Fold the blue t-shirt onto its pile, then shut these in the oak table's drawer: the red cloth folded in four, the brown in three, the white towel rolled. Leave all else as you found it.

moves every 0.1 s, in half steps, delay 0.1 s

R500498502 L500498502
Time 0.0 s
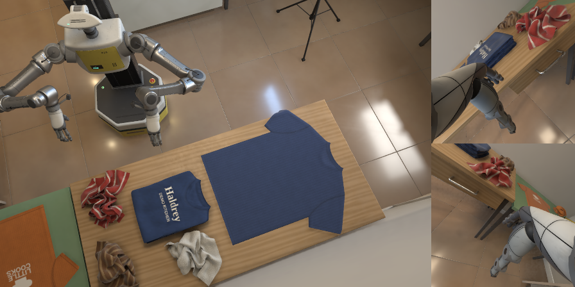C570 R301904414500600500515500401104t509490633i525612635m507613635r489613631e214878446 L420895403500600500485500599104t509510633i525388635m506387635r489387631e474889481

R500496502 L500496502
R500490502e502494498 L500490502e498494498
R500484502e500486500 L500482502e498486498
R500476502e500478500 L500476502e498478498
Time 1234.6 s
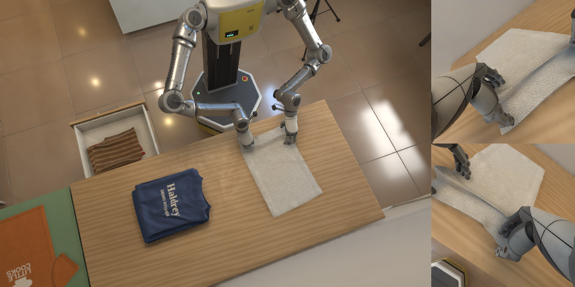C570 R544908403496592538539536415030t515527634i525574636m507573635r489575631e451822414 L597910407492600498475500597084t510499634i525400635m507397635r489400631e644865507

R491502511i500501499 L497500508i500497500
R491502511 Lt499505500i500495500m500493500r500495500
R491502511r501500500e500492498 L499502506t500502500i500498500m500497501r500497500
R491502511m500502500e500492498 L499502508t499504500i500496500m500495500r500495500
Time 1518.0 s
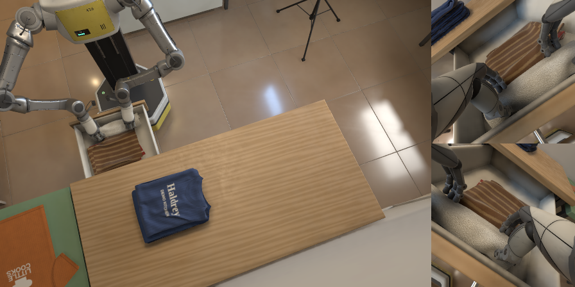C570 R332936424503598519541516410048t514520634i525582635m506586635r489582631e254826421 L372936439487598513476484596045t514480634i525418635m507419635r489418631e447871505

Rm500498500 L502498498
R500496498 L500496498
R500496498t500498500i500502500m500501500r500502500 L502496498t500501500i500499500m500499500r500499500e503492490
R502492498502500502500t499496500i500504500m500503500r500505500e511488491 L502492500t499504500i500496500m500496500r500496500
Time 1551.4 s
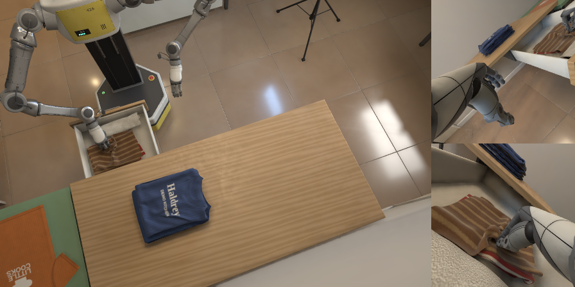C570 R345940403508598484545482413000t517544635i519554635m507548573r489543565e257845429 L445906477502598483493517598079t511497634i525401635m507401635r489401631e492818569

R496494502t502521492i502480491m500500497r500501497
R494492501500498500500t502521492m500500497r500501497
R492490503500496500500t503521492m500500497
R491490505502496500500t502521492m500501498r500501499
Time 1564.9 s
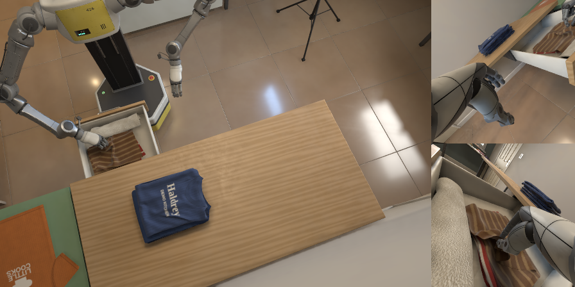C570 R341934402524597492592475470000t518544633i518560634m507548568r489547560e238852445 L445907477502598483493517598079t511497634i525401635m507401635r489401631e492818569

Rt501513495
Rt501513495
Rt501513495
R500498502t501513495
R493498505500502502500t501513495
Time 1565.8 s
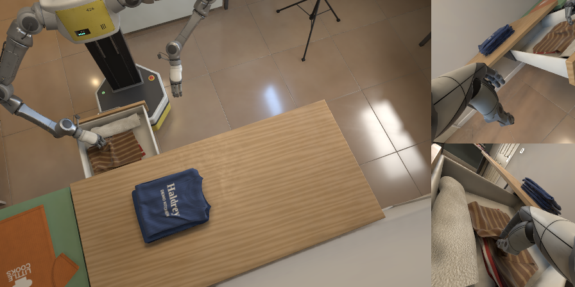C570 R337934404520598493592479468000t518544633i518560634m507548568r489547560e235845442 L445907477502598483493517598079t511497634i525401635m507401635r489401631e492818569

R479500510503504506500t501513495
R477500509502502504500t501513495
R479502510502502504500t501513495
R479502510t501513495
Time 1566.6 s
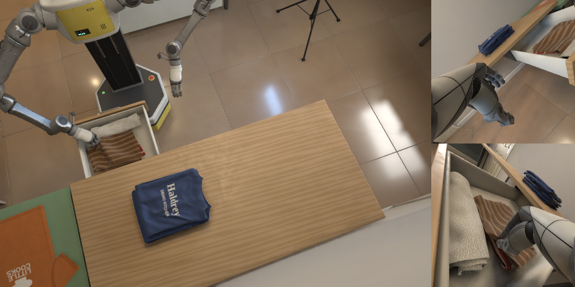C570 R328935407514599495592485463000t518544633i518560634m507548568r489547560e233838439 L445907477502598483493517598079t511497634i525401635m507401635r489401631e492818569

R494500503t501513495
Rt501513495
R500498502t501513495
Rt501513495
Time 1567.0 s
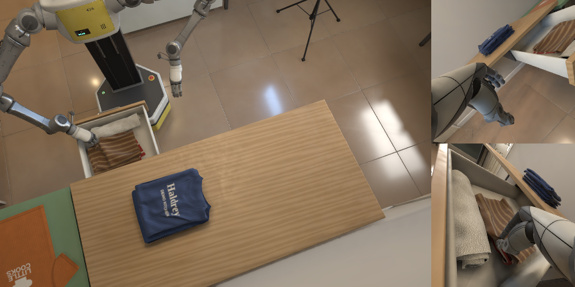C570 R326936408513599494591486462000t518544633i518560634m507548568r489547560e232837439 L445907477502598483493517598079t511497634i525401635m507401635r489401631e492818569

Rt501513495
R502502502502500502500t501513495
R504506502503500506500t501513495
R504506500503500508500t501513495
R502506500503500508500t501513495
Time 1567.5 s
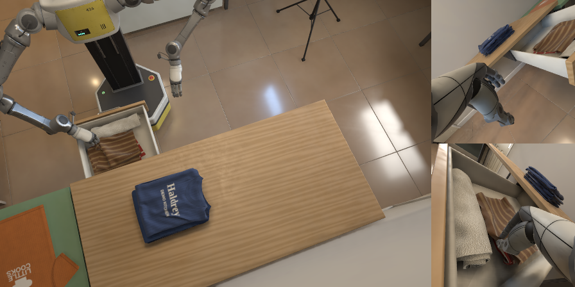C570 R327937408510599496592489462000t518544633i518560634m507548568r489547560e234835436 L445907477502598483493517598079t511497634i525401635m507401635r489401631e492818569

R502506502503500508500t501513495
R502506502503500508500t501513495
R504506500503500508500t501513495
R506506501505500509500t501513495
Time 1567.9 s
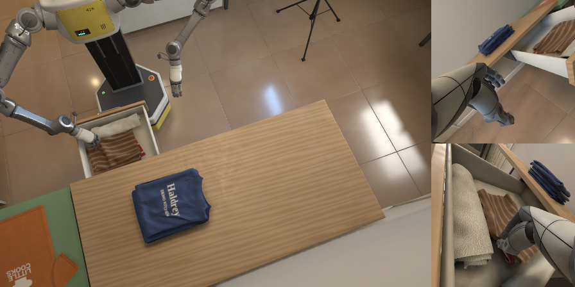C570 R327939408504600498592496462000t517544633i518560634m507548568r489547560e241829429 L445907477502598483493517598079t511497634i525401635m507401635r489401631e492818569

R508506501505500509500t501513495
R508506501503500508500t501513495e548470465
R506504501503500510500t501513495e552472466
R508504501503500510500t501513495
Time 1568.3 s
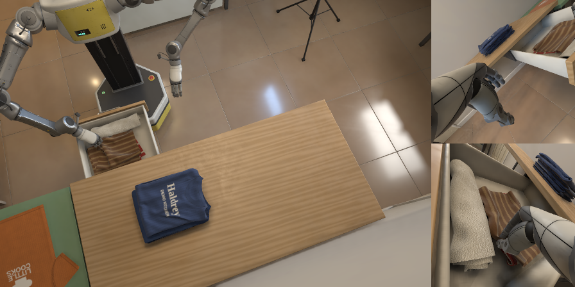C570 R329940408498600501592502462000t517544633i518560634m507548568r489547560e250824422 L445907477502598483493517598079t511497634i525401635m507401635r489401631e492818569

Rt501513495
Rt501513495
Rt501513495
Rt501513495
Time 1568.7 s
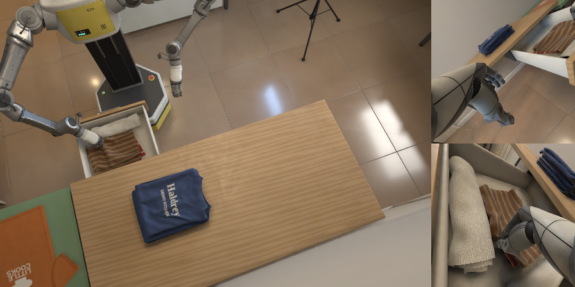C570 R329941408494600502592506461000t517544633i518560634m507548568r489547560e256821419 L445907477502598483493517598079t511497634i525401635m507401635r489401631e492818569

Rt501513495
Rt501513495i502488496
Rt501510496i502491497m500500501r500499501
Rt499500499i500499499m500498504r500498505
Rt498490501i499507501m500497508r500497510
Rt498488501i498509501m500499507
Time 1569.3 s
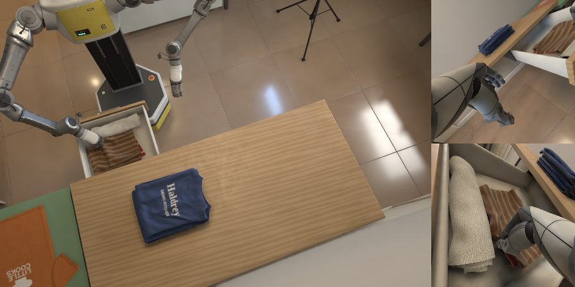C570 R330941408494600502592506462000t517543633i518560634m507548569r489546562e256821419 L445907477502598483493517598079t511497634i525401635m507401635r489401631e492818569

Rt498489501i498509502r500499506
Rt499495501i499504501m499500503
Rt500499500m499500502
Rm500500502
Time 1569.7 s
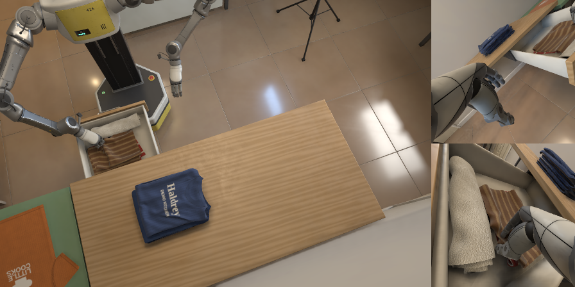C570 R330941408494600502592506462010t515531634i516570636m507546577r489543571e256821419 L445907477502598483493517598079t511497634i525401635m507401635r489401631e492818569

R498498502m500501502
hold
R498498502m500501502
R498498502
hold
R498498502
R496498502
Rt500499500i500501500
R498492502t500498500i500502500
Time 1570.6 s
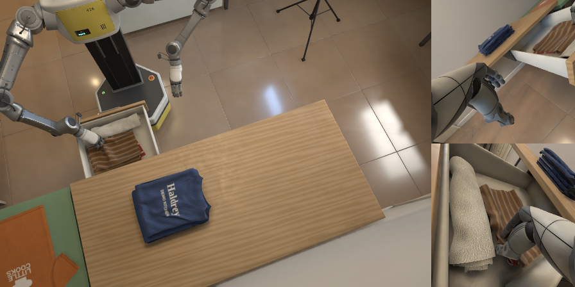C570 R329941409494600502592506462010t515532634i516570636m507547580r489543571e255821419 L445907477502598483493517598079t511497634i525401635m507401635r489401631e492818569

R498484504498504496500
R498480504497506494500
R498480504497504494500
R498478504498504496500
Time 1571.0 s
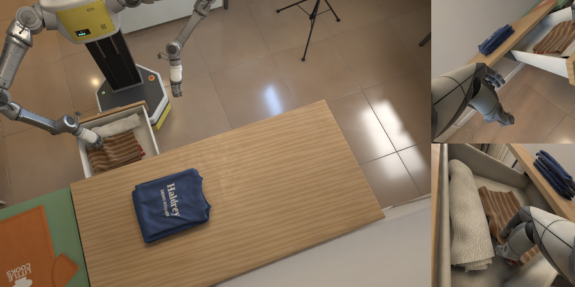C570 R329938409497600501591504459013t515530634i516571636m507547580r489543571e253820420 L445907477502598483493517598079t511497634i525401635m507401635r489401631e492818569

R498478504498504496500
R502476502497510494500t500498500i500502500e496484498
R504470502497518494500e505476493
R504466502497522496500i500502500
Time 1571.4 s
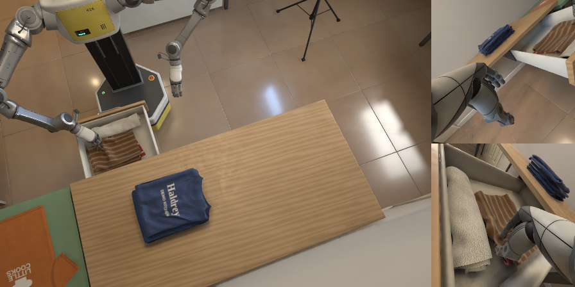C570 R329933409501600500589499455014t515530634i516572636m507547580r489543571e250817420 L445907477502598483493517598079t511497634i525401635m507401635r489401631e492818569

R504466502497522496500
R504466502497522496500
R504464502497522496500e492494503
R504466502497522496500e487496505
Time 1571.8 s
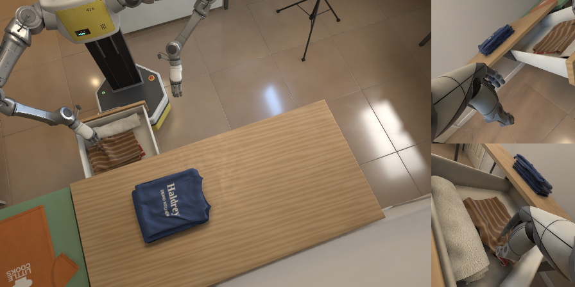C570 R330926409504600497580495441016t515528634i516573636m507547580r489543571e251811419 L445907477502598483493517598079t511497634i525401635m507401635r489401631e492818569

R504466502497522496500
R502476502496516498500
R500490502
hold
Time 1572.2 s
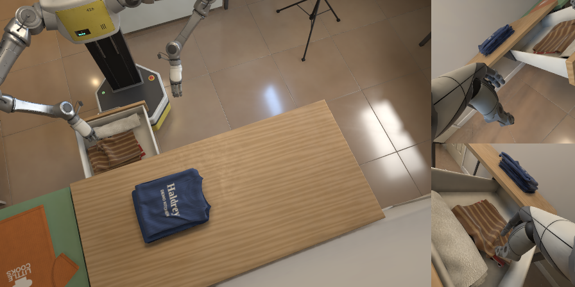C570 R331919409506600494570492429016t515528634i516573636m507547580r489543571e249810419 L445907477502598483493517598079t511497634i525401635m507401635r489401631e492818569

hold
R496510498497490496500
R493520495495478491500
R486526496495474489500
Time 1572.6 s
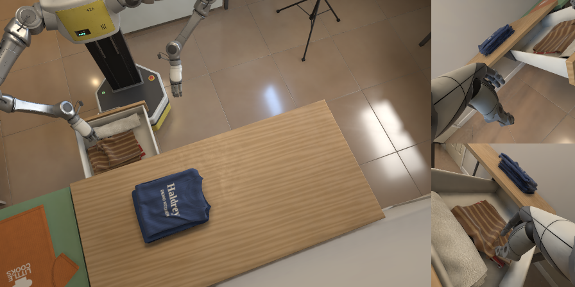C570 R331920409507599493572490431016t515528634i516573636m507547580r489543571e248811420 L445907477502598483493517598079t511497634i525401635m507401635r489401631e492818569

R484526496495474489500
R486526496495472491500
R489524495495472491500e459552541
R492518499497478492500e465550540
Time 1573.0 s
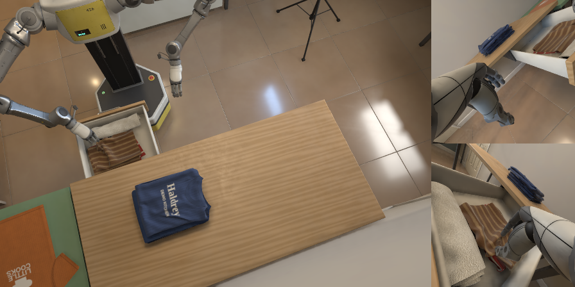C570 R329926408516598491583482447016t515528634i516573636m507547580r489543571e239820427 L445907477502598483493517598079t511497634i525401635m507401635r489401631e492818569

R488520499497486496500e483534524
R494522499496490498500e536486472
R492514497498488498500e583440429
R491500493e565442445
